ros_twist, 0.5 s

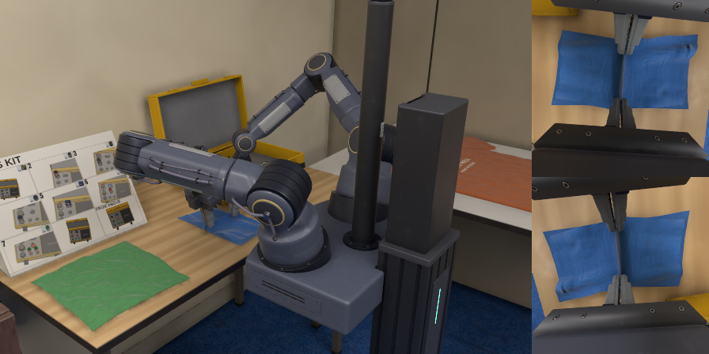R 480 -120 26, 2 21 -98, 100 -8 0, 2. L 488 -21 26, -2 -21 -98, -100 8 0, 2. Base. Camera -553 1018 778, 58 -72 -38, -78 -62 0

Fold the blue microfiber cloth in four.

right_twist: {linear: {x: 0.000, y: -0.001, z: 0.073}, angular: {x: 0.00, y: 0.00, z: 0.00}}
right_gripper: {position: 0.001}
left_twist: {linear: {x: -0.002, y: -0.001, z: 0.074}, angular: {x: 0.00, y: 0.00, z: 0.00}}
left_gripper: {position: 0.001}
cmd_vel: {linear: {x: 0.000, y: 0.000}, angular: {z: 0.000}}
